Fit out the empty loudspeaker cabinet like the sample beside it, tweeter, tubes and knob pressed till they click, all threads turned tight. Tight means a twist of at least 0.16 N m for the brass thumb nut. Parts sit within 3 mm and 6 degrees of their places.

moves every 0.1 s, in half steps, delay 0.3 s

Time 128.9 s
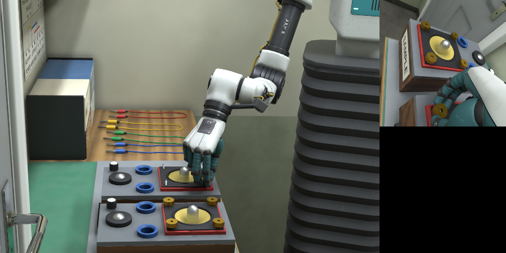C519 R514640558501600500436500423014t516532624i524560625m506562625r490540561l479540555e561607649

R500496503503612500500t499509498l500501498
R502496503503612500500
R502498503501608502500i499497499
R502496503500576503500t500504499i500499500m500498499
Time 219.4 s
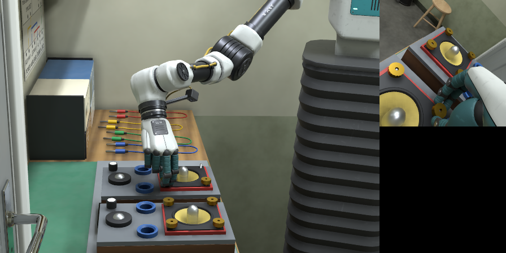C519 R490640556500600500516500401015t514531624i523561625m506561624r490541559l479539554e533591644

R501494502501594502500
R501494502501598502500r500501499l500501499
R501496502501604502500
R501496502501610502500
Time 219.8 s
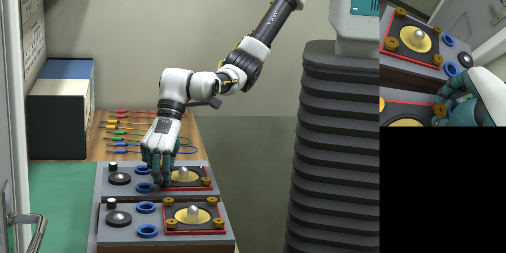C519 R490640556501600500453500412015t514531624i524561625m506561625r490542557l479540552e543599646

R500496503501612502500
R500494503501604502500t502512497i499494498m500496498l500501500
R500494503502568503500t501504499i500498499m500499499l500501500
R500494503503518500500t500499500i500502500m500502500l500499500
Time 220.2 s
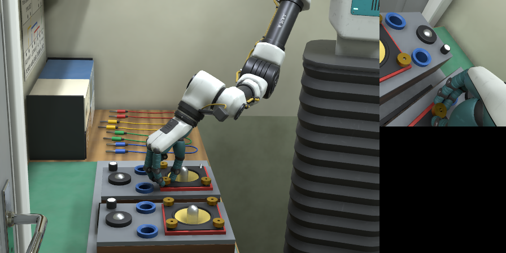C519 R490640556501600499409501459015t514531624i524561625m506561624r490542556l478541551e551599637

R501494504503458500500t500497500i500504500m500504500l500499500
R501496504500412500500t500496499i500507500m500506500r500500501
R502496503500392500500t501496499r500499504l500500502
R504496502500388500500t501497500m500503501l501499505
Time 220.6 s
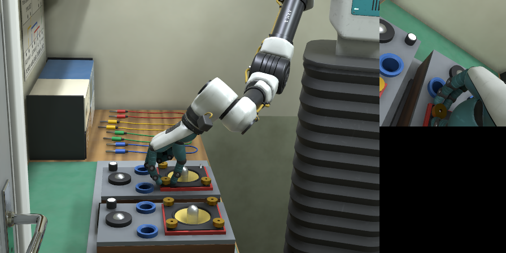C519 R490640556500600499400500506017t514529624i524561625m506562624r490542556l478541551e555592626

R503498500500392500500r500497504
R504498499500398500500m501501501r500499505
R504496499500402500500r500499505l500500502
R504496502500404500500t500501500l500500502
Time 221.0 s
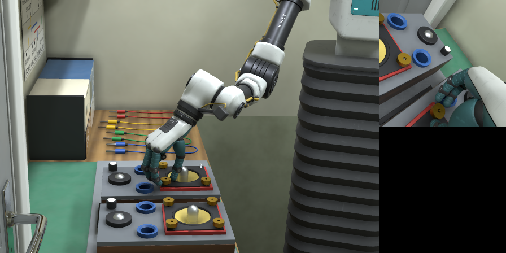C519 R490639556500600500421500439027t514525624i524568625m506567625r490541559l478540553e549599641

R502496503499408498500t500505500i500496500m500495500r500500503l500500503
R504496502499410498500
R503496500499412498500t500505500i500496500m500494500
R503496500499438498500t500504500i500496500
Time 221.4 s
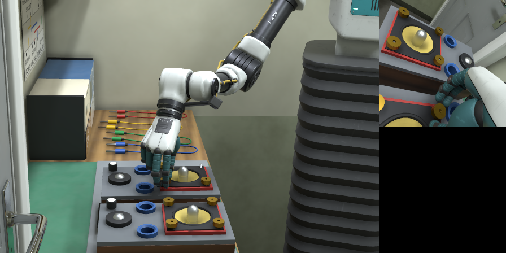C519 R490639556499600501489501401028t515525624i524568625m507568626r490540565l478539557e534593646

R506494501499478498500t500501500i500499500m500498499r500500499
R505496504500522500500t501508498i499497499m500496498r500500498l501500499
R502496503500560500500t501514495i499495498m499494497r500500497l501500497
R502496503500580500500t502517495i499494498m499493497r500500497
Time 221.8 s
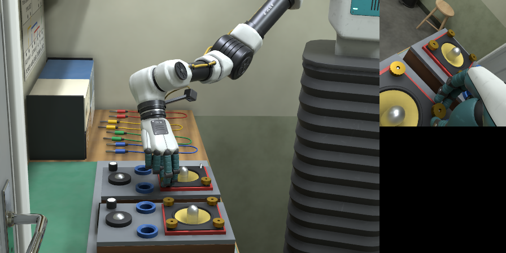C519 R490640556500600500539500408018t515529625i524563625m507562626r490540566l478539559e530584637

R504496502498586501500i499493498m499492497r500500497
R503496500498590501500i499492498r500500497l500500498
R502496499500596500500r500500497l500500498
R502496499500600500500r500500497l500501498
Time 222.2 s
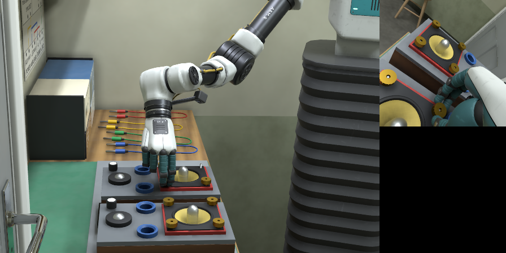C519 R490640556500600500496500400014t514532624i524563625m506561625r491540563l479540557e535594647

R503496500501604502500
R501496502501606502500m500494498r499500497l500501498
R501496502501610502500
R501496502501612502500
